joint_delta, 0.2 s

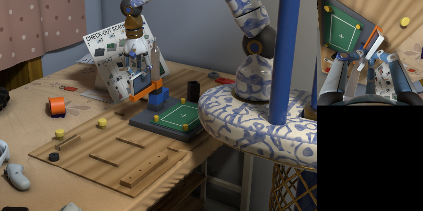R joints -1 28 8 108 -13 47 20, 490 29 201, -3 -10 -99, 100 -6 -2, 6, tips 0 -16 146, 6 6 143, -5 7 143. Torso joints 571. Base. Camera -429 1369 829, 48 -77 -42, -85 -53 -1

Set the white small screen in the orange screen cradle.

R506501502501504497493497t500520489i484488486m516488487 B500500500
